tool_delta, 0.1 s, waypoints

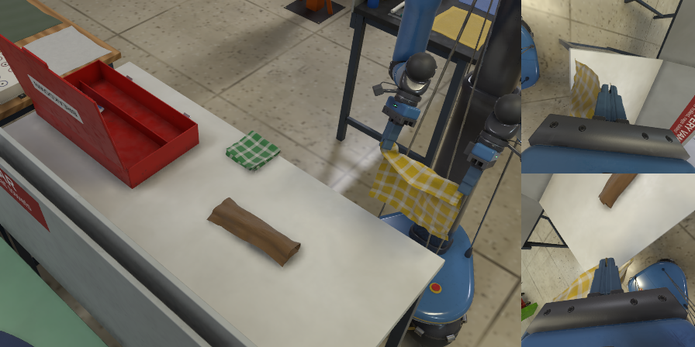R 370 1020 1097, -31 86 -41, -31 32 89, 2. L 545 1019 936, -35 85 -39, -57 -52 -63, 3. Base. Camera 1305, 2 72 69, 100 -3 0

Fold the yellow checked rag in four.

R501500500500500500501 L501501500499500500501 B500500500
